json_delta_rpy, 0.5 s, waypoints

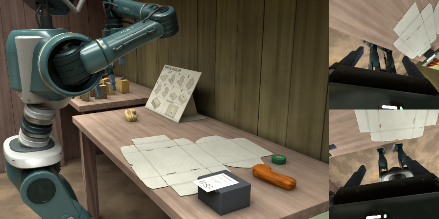R 283 54 397, 0 0 -100, 0 -100 0, 110. L 337 348 218, 1 -42 -91, 32 -86 40, 110. Base. Camera -193 -1217 543, 46 85 -25, 88 -48 -1

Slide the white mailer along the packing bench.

{"right": {"position": {"x": 0.2, "y": -0.1, "z": -0.1}}, "left": {"position": {"x": 76.4, "y": -184.7, "z": -42.4}, "rotation": {"roll": -7.7, "pitch": 1.5, "yaw": -12.0}}, "base": {"forward": -0.1, "left": -0.1, "turn_left": 0.0}}
